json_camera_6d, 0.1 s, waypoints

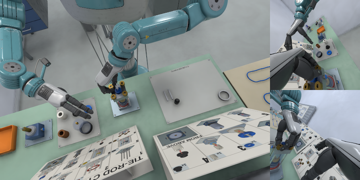R -187 59 512, 54 46 70, 67 27 -69, 96, tips 15 -12 123, 21 106 124, 4 106 125. L -94 -13 582, 10 43 90, 75 -63 22, 7, tips 17 -34 124, 18 -61 125, 4 -51 124. Base. Camera 669, -10 -43 -90
{"right": {"position": [-0.187, 0.059, 0.512], "rotation": [0.510, -0.846, 0.154, 0.666, 0.275, -0.694], "gripper": 0.096, "thumb": [0.015, -0.012, 0.123], "index": [0.021, 0.106, 0.124], "middle": [0.004, 0.106, 0.125]}, "left": {"position": [-0.094, -0.013, 0.582], "rotation": [-0.657, -0.646, 0.389, 0.747, -0.628, 0.219], "gripper": 0.007, "thumb": [0.017, -0.034, 0.124], "index": [0.018, -0.061, 0.125], "middle": [0.004, -0.051, 0.124]}, "base": [0.000, 0.000, 0.000]}

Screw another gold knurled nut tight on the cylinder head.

{"right": {"position": [-0.187, 0.059, 0.512], "rotation": [0.509, -0.847, 0.154, 0.666, 0.274, -0.694], "gripper": 0.096, "thumb": [0.015, -0.012, 0.123], "index": [0.021, 0.106, 0.124], "middle": [0.004, 0.106, 0.125]}, "left": {"position": [-0.095, -0.013, 0.582], "rotation": [-0.610, -0.684, 0.401, 0.786, -0.587, 0.195], "gripper": 0.000, "thumb": [0.014, -0.054, 0.116], "index": [0.021, -0.043, 0.118], "middle": [0.004, -0.051, 0.123]}, "base": [0.000, 0.000, 0.000]}
